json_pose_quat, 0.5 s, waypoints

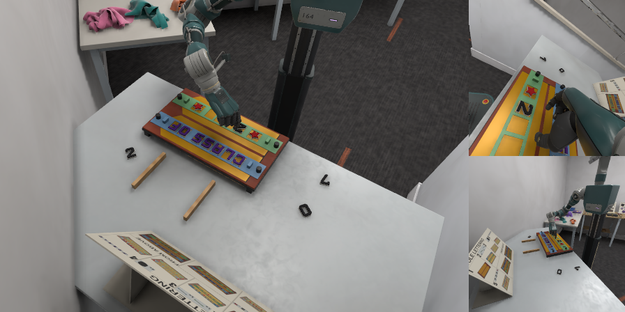R 319 -210 59, -7 3 -100, 51 86 -1, 32, tips 15 14 124, 15 79 125, 6 43 74, -10 40 66, -21 39 60. Base. Camera 1084 -85 886, -60 -7 -79, -20 98 6
{"arm": {"position": [0.319, -0.210, 0.059], "rotation": [0.038, -0.263, -0.964, -0.005], "gripper": 0.032, "thumb": [0.015, 0.014, 0.124], "index": [0.015, 0.079, 0.125], "middle": [0.006, 0.043, 0.074], "ring": [-0.010, 0.040, 0.066], "little": [-0.021, 0.039, 0.060]}, "base": [0.000, 0.000, 0.000]}

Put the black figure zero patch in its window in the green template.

{"arm": {"position": [0.437, -0.053, 0.059], "rotation": [0.015, -0.377, -0.926, -0.005], "little": [-0.022, 0.039, 0.059]}}
